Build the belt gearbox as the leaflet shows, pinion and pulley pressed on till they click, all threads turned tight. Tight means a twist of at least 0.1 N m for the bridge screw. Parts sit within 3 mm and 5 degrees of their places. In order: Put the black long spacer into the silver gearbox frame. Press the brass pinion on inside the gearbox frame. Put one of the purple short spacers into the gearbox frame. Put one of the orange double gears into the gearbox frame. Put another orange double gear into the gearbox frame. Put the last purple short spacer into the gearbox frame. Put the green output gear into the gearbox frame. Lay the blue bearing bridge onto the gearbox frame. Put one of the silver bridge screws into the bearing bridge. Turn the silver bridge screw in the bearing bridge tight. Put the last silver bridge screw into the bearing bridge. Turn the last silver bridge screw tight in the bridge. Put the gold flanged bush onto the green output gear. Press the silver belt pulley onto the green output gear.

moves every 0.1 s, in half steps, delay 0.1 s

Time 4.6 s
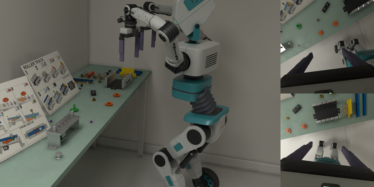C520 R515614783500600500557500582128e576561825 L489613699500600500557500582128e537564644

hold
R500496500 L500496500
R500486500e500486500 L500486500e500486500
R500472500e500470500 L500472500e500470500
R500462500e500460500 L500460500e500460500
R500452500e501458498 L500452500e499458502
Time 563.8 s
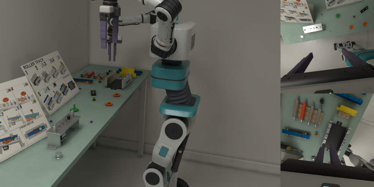C520 R455642802500600500600500494020e527568822 L468579617500600500527500596128e529532579

hold
hold
hold
hold
Le495506496
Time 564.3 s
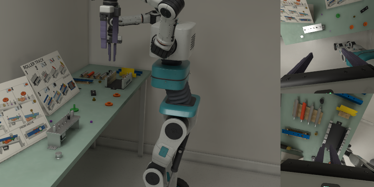C520 R455642802500600500600500494020e527568822 L468579617500600500527500596128e532529581

hold
hold
hold
hold
Le496506494
hold
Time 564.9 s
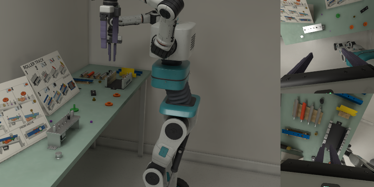C520 R455642802500600500600500494020e528568822 L468579618500600500527500596128e531530581

Le492508493
hold
hold
hold
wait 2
Le494508493
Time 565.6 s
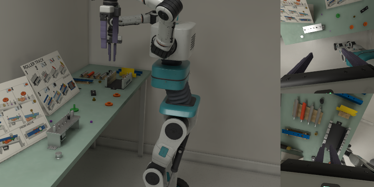C520 R455642802500600500600500494020e527568822 L469579618500600500527500596128e530532579

hold
hold
hold
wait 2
Le493506495
hold
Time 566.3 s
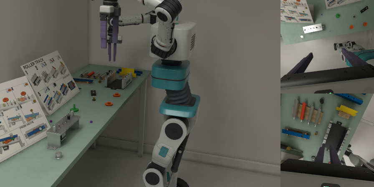C520 R455642802500600500600500494020e527568822 L468579618500600500527500596128e529532579

hold
hold
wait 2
Le493506495
hold
hold
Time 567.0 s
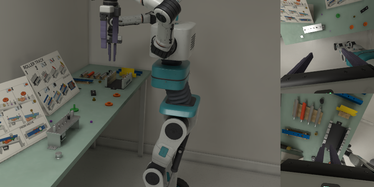C520 R455642802500600500600500494020e527568822 L469578618500600500527500596128e528534578

hold
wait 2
Le514482514
Le527470525
Le523474524
hold
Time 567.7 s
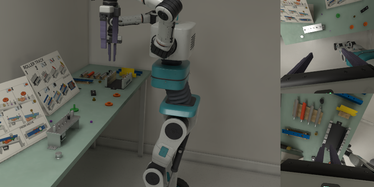C520 R455642802500600500600500494020e527568822 L469579617500600500527500596128e531531580

hold
hold
hold
hold
Le494508493
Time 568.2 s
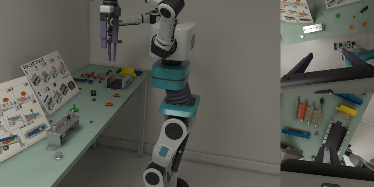C520 R455642802500600500600500494020e527568822 L469579618500600500527500596128e532529581

hold
hold
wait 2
Le495504496
hold
Le494508493
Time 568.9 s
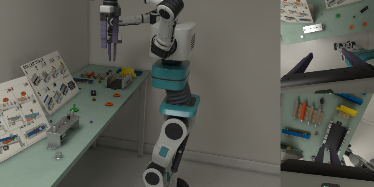C520 R455642802500600500600500494020e528568822 L469578618500600500527500596128e531531580

hold
hold
hold
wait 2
Le494506493
hold
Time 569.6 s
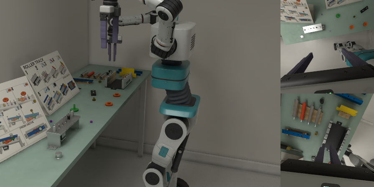C520 R455642802500600500600500494020e528568822 L469579618500600500527500596128e530532579

hold
hold
hold
hold
Le493508495
hold
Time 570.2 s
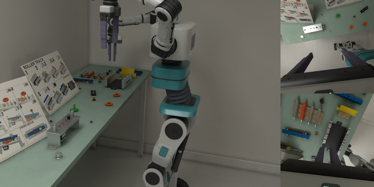C520 R455642802500600500600500494020e527568822 L469579618500600500527500596128e529532579

hold
hold
hold
hold
Le495506496
hold
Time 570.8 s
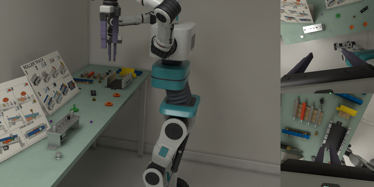C520 R455642802500600500600500494020e528568822 L469579618500600500527500596128e528533578

hold
hold
hold
Le513484511
Le525470525
Le523474524
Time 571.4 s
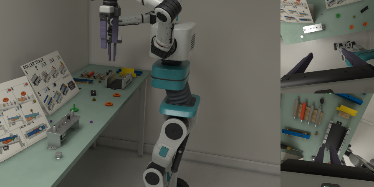C520 R455642802500600500600500494020e528568822 L468579617500600500527500596128e529533578

hold
hold
hold
hold
hold
Le494506493
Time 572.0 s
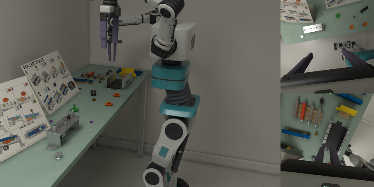C520 R455642802500600500600500494020e527568822 L468579618500600500527500596128e532530581

hold
hold
hold
hold
hold
Le494508493
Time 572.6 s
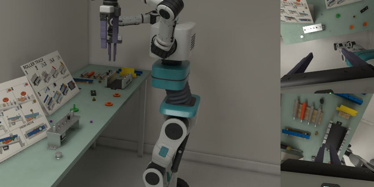C520 R455642802500600500600500494020e527568822 L468579618500600500527500596128e531530581

hold
hold
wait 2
Le495504496
hold
Le494508493
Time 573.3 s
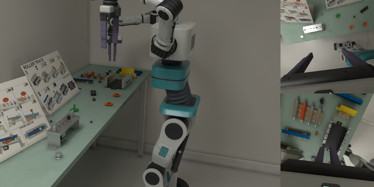C520 R455642802500600500600500494020e528568822 L469579618500600500527500596128e530532579

hold
hold
hold
hold
Le493506495
hold
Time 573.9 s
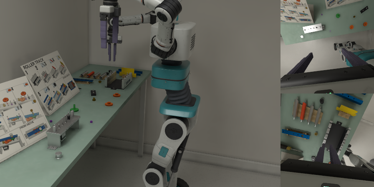C520 R455642802500600500600500494020e528568822 L468579618500600500527500596128e529533579

hold
hold
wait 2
Le493506495
hold
hold
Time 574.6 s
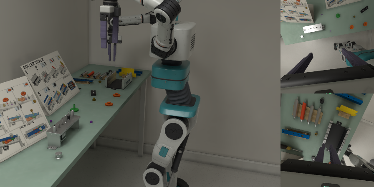C520 R455642802500600500600500494020e528568822 L469578618500600500527500596128e528534577

hold
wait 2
Le513484511
Le525470525
Le525472525
hold
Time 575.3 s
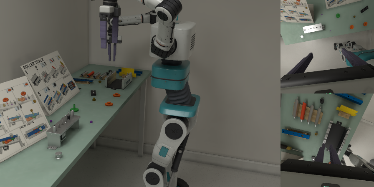C520 R455642802500600500600500494020e527568822 L469579617500600500527500596128e530531580

hold
hold
hold
hold
Le494508493
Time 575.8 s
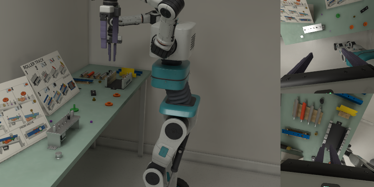C520 R455642802500600500600500494020e527568822 L469579618500600500527500596128e532529581

hold
hold
hold
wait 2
Le494506493
hold
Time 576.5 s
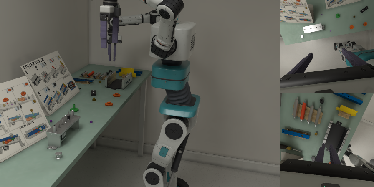C520 R455642802500600500600500494020e528568822 L468579618500600500527500596128e531530580

hold
hold
hold
Le495506496
hold
Le493508495
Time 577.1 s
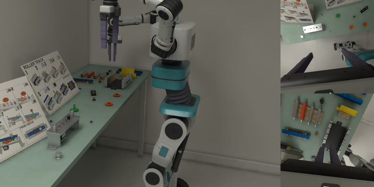C520 R455643802500600500600500494020e527568822 L469579618500600500527500596128e530532579

hold
hold
hold
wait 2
Le495504496
hold
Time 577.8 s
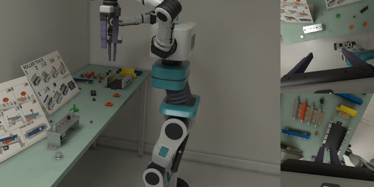C520 R455642802500600500600500494020e528568822 L468579618500600500527500596128e529533579

hold
hold
hold
Le495506496
hold
hold
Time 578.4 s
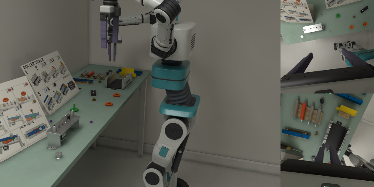C520 R455643802500600500600500494020e527568822 L469579618500600500527500596128e528534578

hold
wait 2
Le516480515
Le527468525
Le522476521
hold
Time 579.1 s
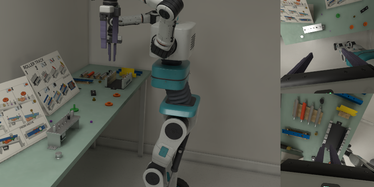C520 R455642802500600500600500494020e527568822 L469579618500600500527500596128e531530580

hold
hold
hold
Le496506494
hold
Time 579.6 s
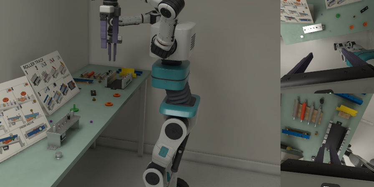C520 R455642802500600500600500494020e527568822 L469578618500600500527500596128e532529582

hold
hold
hold
Le493506495
hold
Le492508493
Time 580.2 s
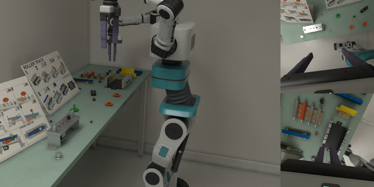C520 R455642802500600500600500494020e527568822 L469579618500600500527500596128e531530580

hold
hold
hold
hold
Le494508493
hold
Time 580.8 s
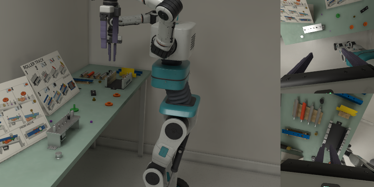C520 R455642802500600500600500494020e527568822 L469579618500600500527500596128e530532579

hold
hold
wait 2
Le495506496
hold
hold
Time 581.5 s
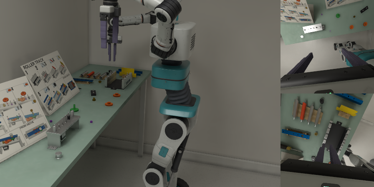C520 R455643802500600500600500494020e527568822 L469579618500600500527500596128e529533578

hold
hold
hold
Le493506495
hold
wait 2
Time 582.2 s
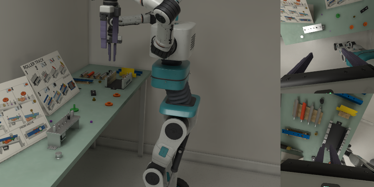C520 R455642802500600500600500494020e528568822 L469579618500600500527500596128e528534577

hold
hold
Le516482515
Le527468525
Le522474521
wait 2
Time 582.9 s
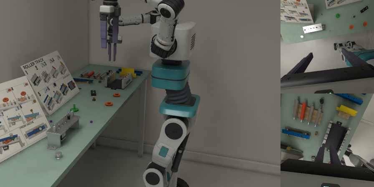C520 R455642802500600500600500494020e527568822 L469578618500600500527500596128e532529581

hold
hold
Le494508493
hold
hold
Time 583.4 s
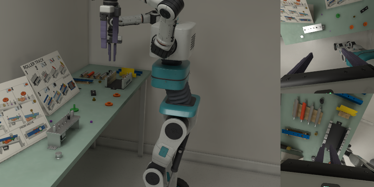C520 R455643802500600500600500494020e527568822 L469579618500600500527500596128e531530581

hold
hold
hold
Le494508493
hold
hold
